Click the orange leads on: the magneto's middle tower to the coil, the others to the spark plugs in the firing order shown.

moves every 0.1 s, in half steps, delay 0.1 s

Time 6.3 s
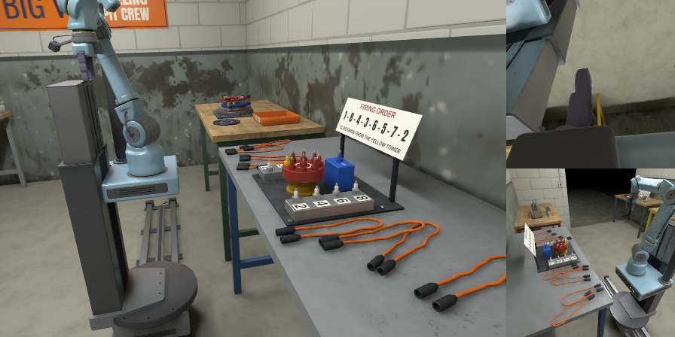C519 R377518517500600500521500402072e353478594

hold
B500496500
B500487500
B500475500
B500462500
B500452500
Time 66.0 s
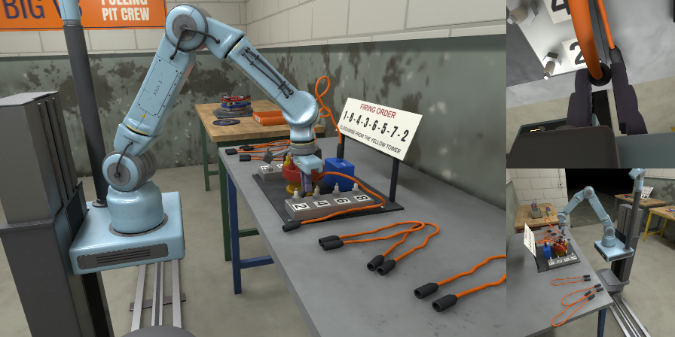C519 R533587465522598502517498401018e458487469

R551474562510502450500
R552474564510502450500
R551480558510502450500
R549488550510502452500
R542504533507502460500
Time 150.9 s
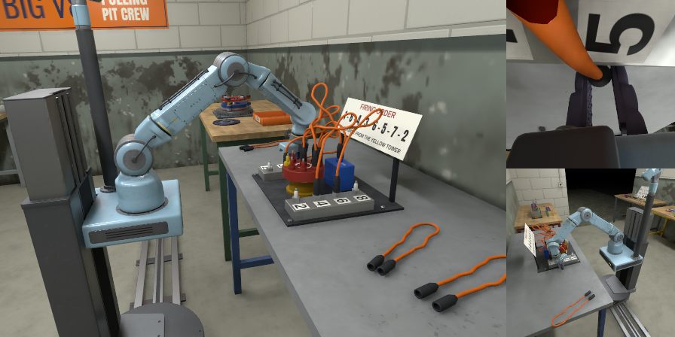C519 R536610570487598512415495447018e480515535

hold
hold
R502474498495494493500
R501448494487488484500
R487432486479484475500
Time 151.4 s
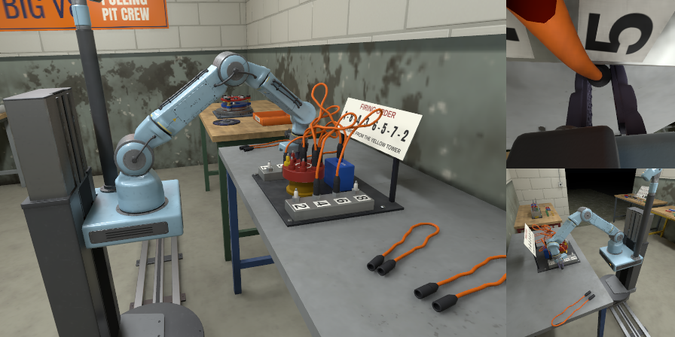C519 R536607569490599509417497445017e476511536

R474434476475480470500
R457442465470476467500
R446454457470476465500
R439460454469476463500
R439458452470476465500
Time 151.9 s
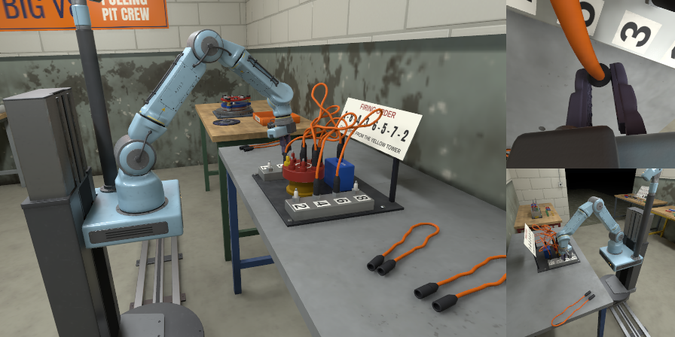C519 R526591561521597485430504428017e451492541

R444456445470476467500
R452454431472478466500
R467454416477482472500
R485458403482488479500
R507462397488494488500
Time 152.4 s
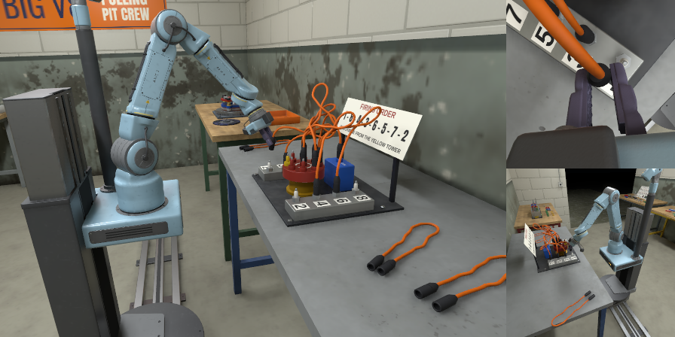C519 R514579542552580471448503415017e429482536

R519466397493496493500
R527470396495496493500
R529470400492494489500
R541476408492496491500
R553484418497498494500
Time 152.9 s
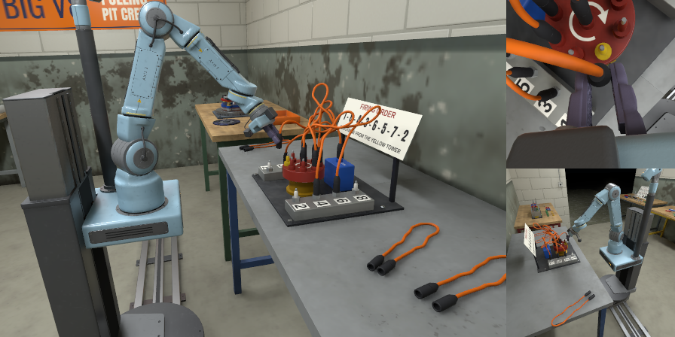C519 R520570514561573468453500412017e428480527

R551504441499498496500
R537522465
R520520486
R508508497500502500500
hold
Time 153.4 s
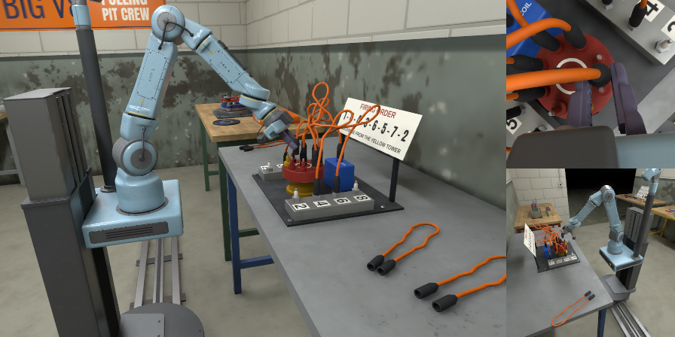C519 R530573502562571468454500411017e437483530

hold
R508500497
R515500493
R521502490500500498500
R519504491
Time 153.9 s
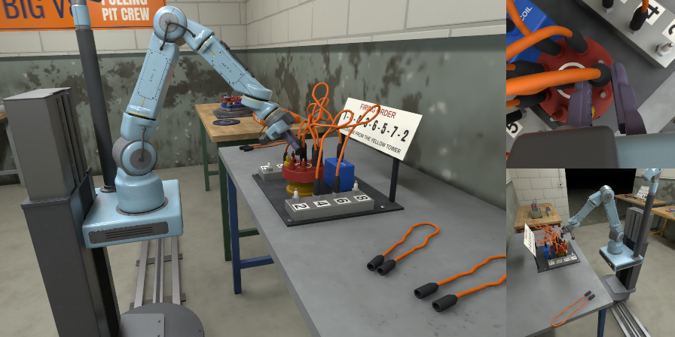C519 R533573501562571467454500411017e440484530

R515506493
R509510494
R504512497
R500510500e508506513
R500512500e510506510
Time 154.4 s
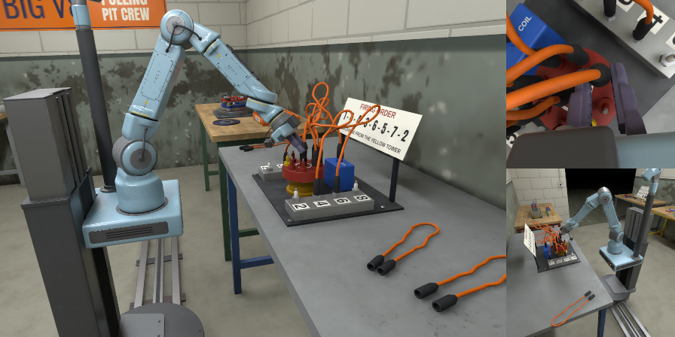C519 R535575500563571467454500411017e443486533

R500516498e512508510
R500520500e513506502
R500520500e512504488
R500522500e514502477
R500526500
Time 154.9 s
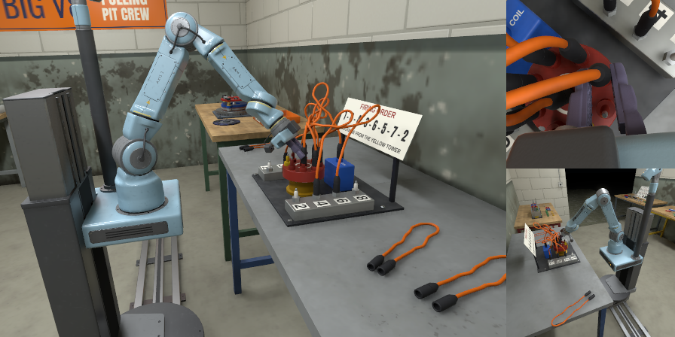C519 R535581500563571467454500411017e446487532

R500532500
R502538502
R502542502
R502538502
R502522502
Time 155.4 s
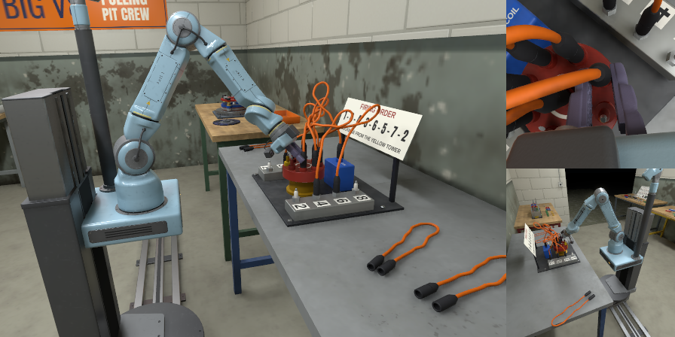C519 R535582500565568466453500412017e448487528

R502504502
R502498502
R502496500
R502494500
hold
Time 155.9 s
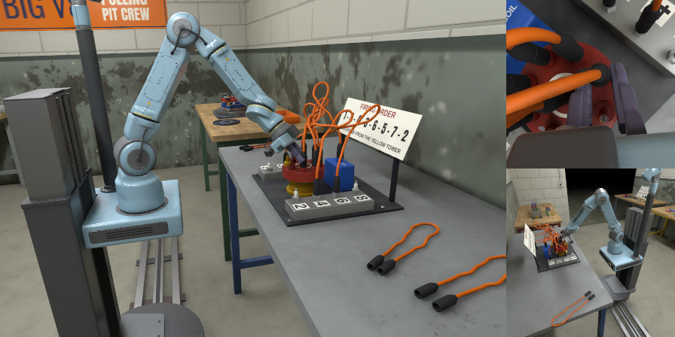C519 R535582500563571467453500412017e447487530

hold
R500500500
hold
hold
hold
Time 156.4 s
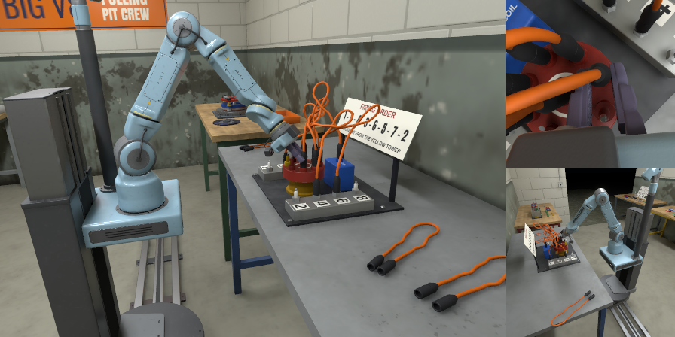C519 R535582500563571467454500411017e447487529

R500500500500500500510
R500498500500500500507
R502496500
R502498500
hold
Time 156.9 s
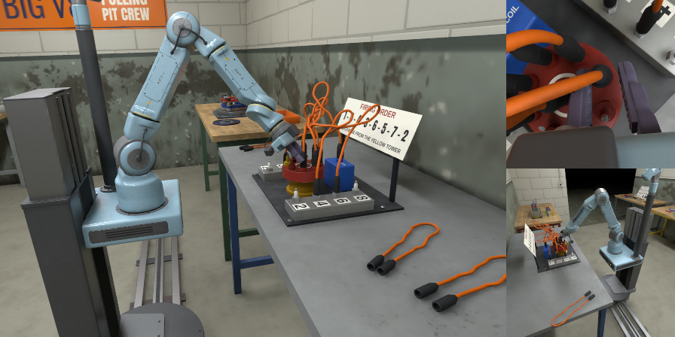C519 R535582500563571467454500411024e447487530

R500500502
R501500506
R495494509
R487486508500498502500
R481480507501498504500
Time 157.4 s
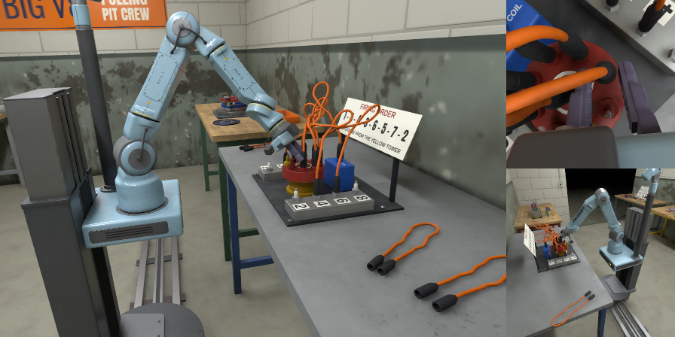C519 R534579501562571468454500411024e445487532

R481480509501498504500
R473482509499496506500
R454480502500494510500
R441478502500490514500
R440486502499488516500
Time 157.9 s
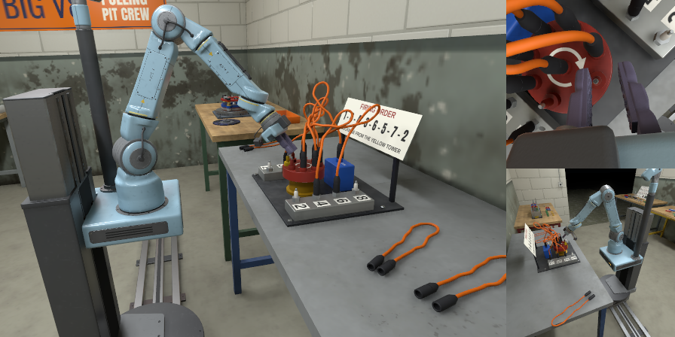C519 R524574503558576471459497409024e434481525

R442496496499488516500
R461502495498492513500
R483502497
R498502500
hold
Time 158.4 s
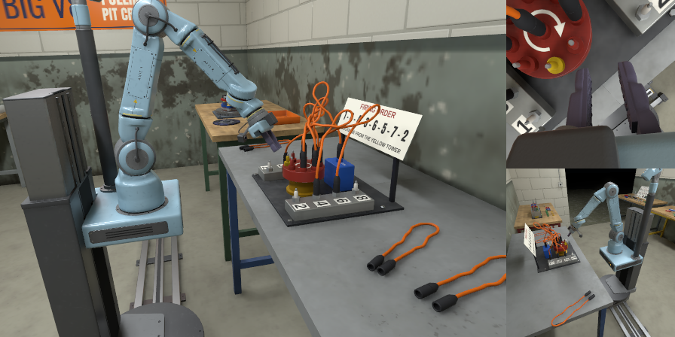C519 R515574502553580473464492407024e427478519

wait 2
B500499500
B500491500
B500477500
B500462500
B500452500
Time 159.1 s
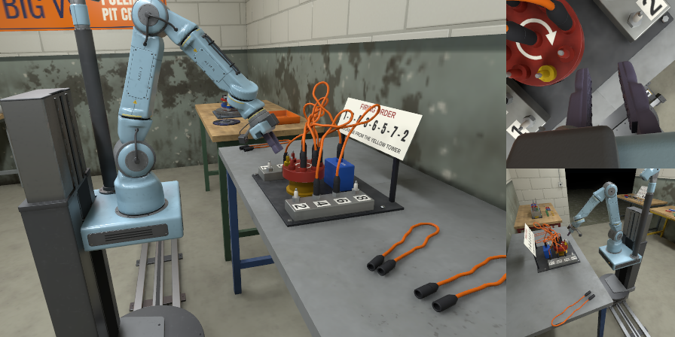C519 R518574491553580473464492407024e429478510

B500446501
B500445501
B500451500
B500461500
B500473500
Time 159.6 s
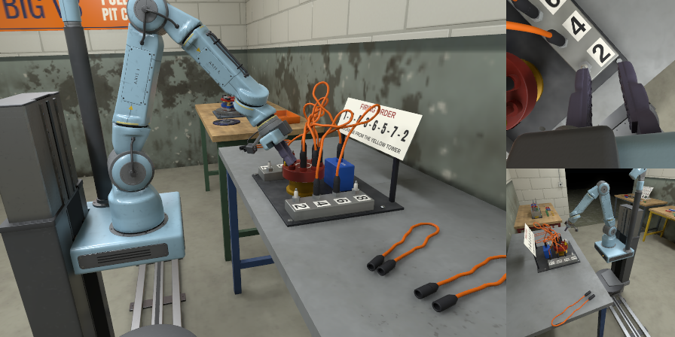C519 R524574465553580473465493407024e435478483

B500487500
hold
hold
hold
hold
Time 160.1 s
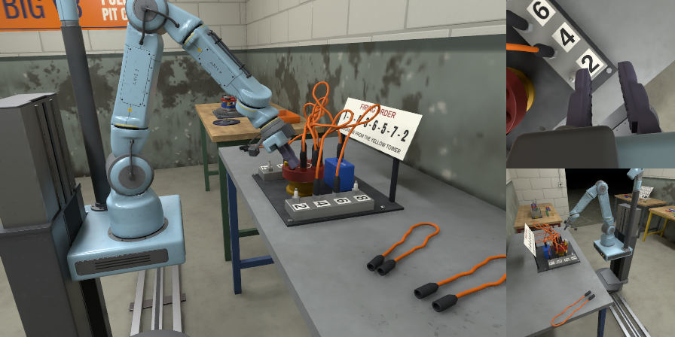C519 R524574464553580473465492407024e436478480

hold
R507508472495494509500
R515518445491488518500
R521522432490486522500
R521520432490486524500
R520520430490484524503
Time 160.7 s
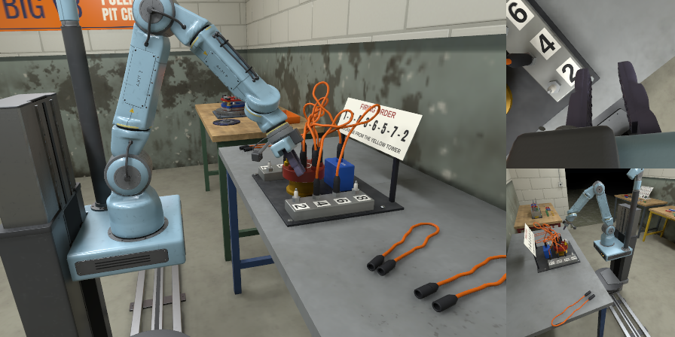C519 R527578452544585472474482405024e444481474

R526524427491482530500
R530526426492480536500
R535526431495478541500
R537524443500478547500
R541522456505478552500
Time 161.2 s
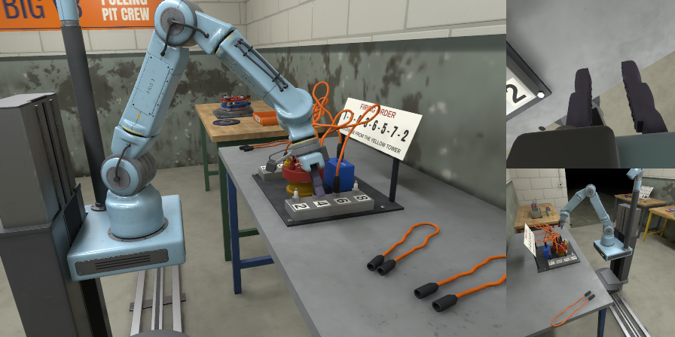C519 R535584432519594473499472404027e462490460

R543520466507478552500
R544518470507476550500
R546520470506474548500
R549522465504474546500
R547522464502472538500
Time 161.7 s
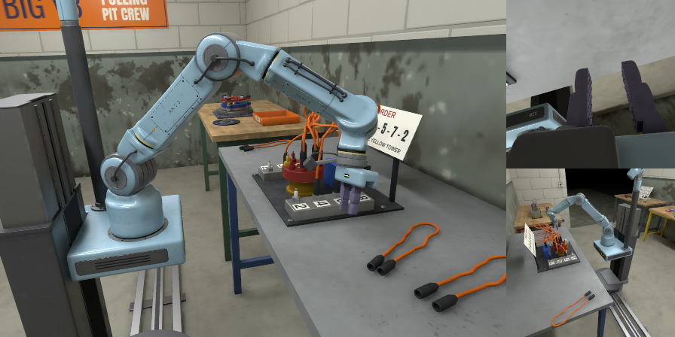C519 R549591422475594478535487407027e487513451

R545522466502472534500
R539518469501476528500
R534516476502480524500
R518508485500486514500
hold
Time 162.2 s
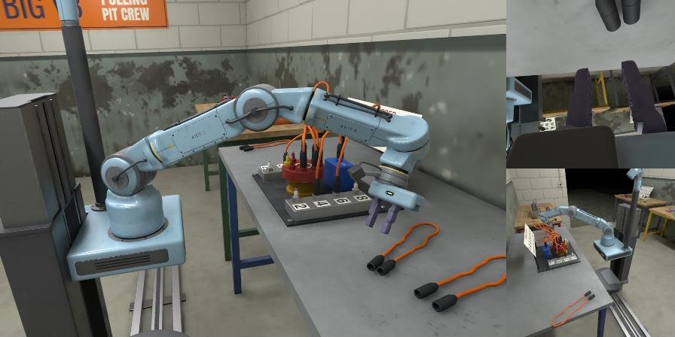C519 R558596414458587473555500416027e502538450

hold
hold
R500512498491498497497
R497524494483494493500
R497536492472490489500
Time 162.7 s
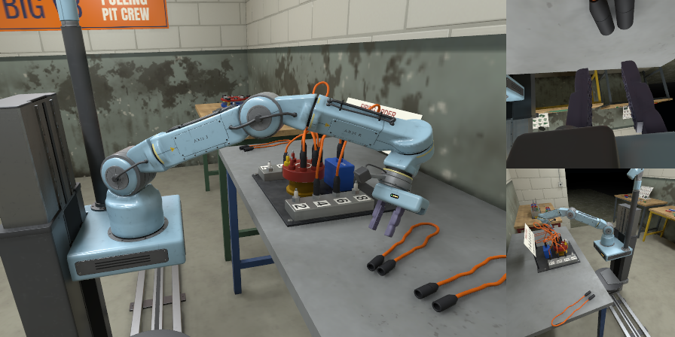C519 R558597414460586468556495418024e501535451

R496542490465488486500
R494548491461486484500e493474528
R494548491463486486500
R497540496478490492500
R500528500493496497497
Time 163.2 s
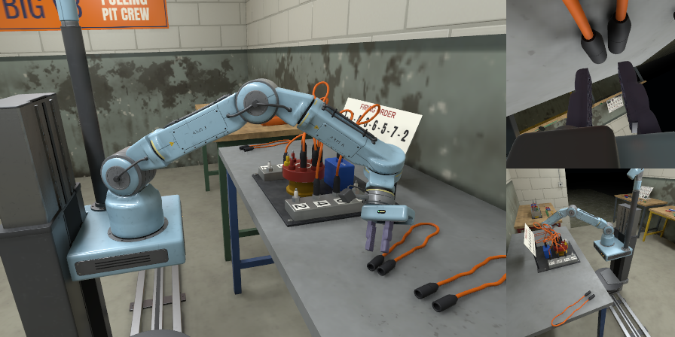C519 R557610411475575439563464431024e500531458

R502514498
R503504495500500500494
R505498495
R503498495500502500496
hold
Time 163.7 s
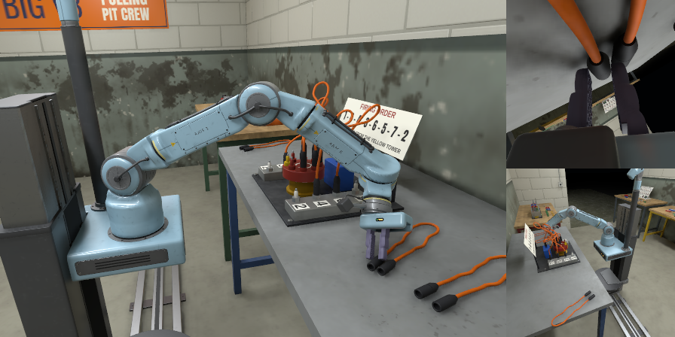C519 R558612410476574438563463432018e501532458

R500498498500500500496
R500500500
hold
R500496502
R497494505
R492496510
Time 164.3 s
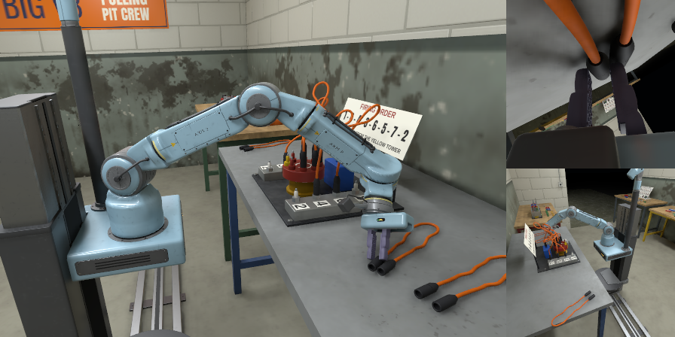C519 R558611410476574438563463432017e500532458

R486500513
R488502512502500502500
R492502510502500502510
R497502505502500502507
hold
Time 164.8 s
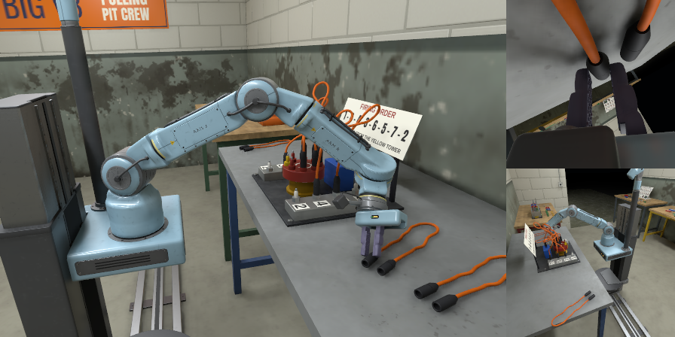C519 R555611413476575438563464431023e499529459

R500500500
hold
R500500500505500505500
R500500500510500510500
R498500500517500515500
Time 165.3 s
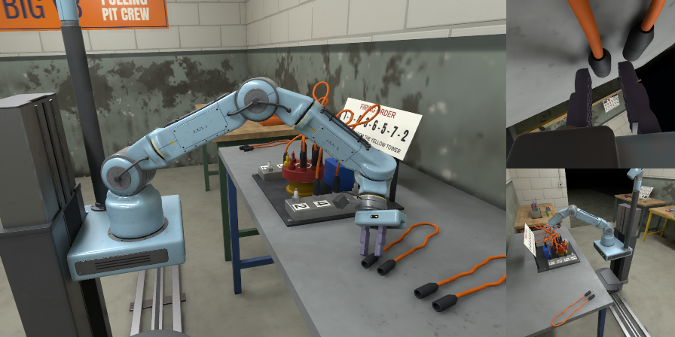C519 R555611413473576441564468430025e500531458

R498500502521500519500
R498506500524500520500
R498508500522500521500
R498508502517500517500
R500508502512498512500
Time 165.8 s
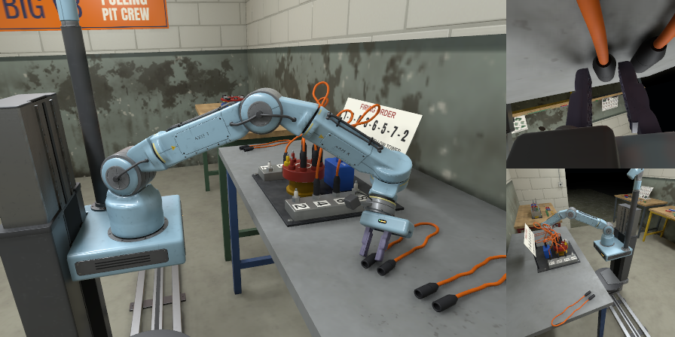C519 R554612414459580456568494427025e503538453

R502504500507500507500
R504500497502500502475
hold
R500500498
hold
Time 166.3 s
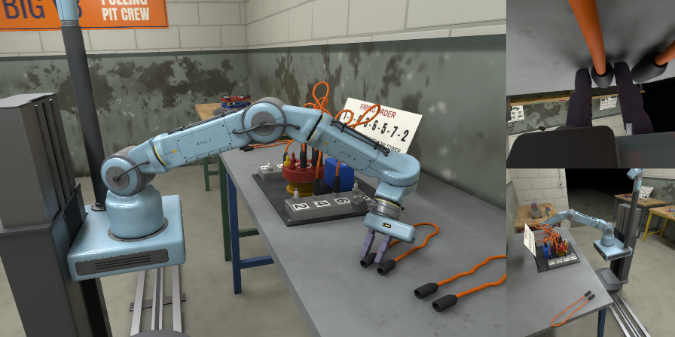C519 R555613414456580459568500427019e503541452

hold
hold
hold
hold
R500474502509498494500
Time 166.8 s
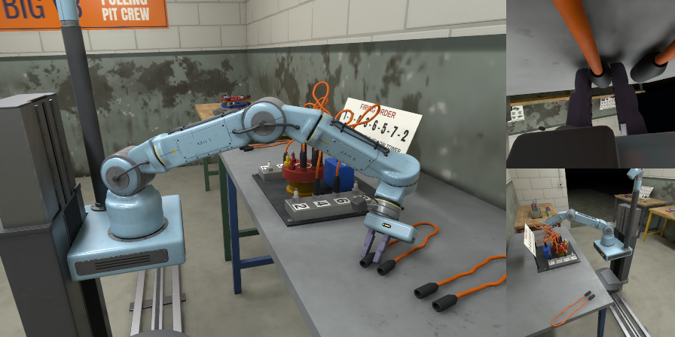C519 R555613413456580459568500427018e503541452

R503448506520494488500
R504436524531490482500
R508446545539486479500
R512454567544484474500
R514466579546484474500
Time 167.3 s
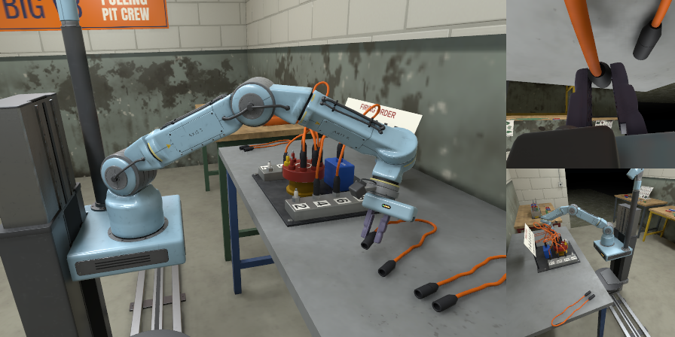C519 R556600421472594479575508435018e493524446

R515474585546484474500
R515476587546486474500
R512474581546486474500
R513476577546484474500
R513480573546484474500e473496450
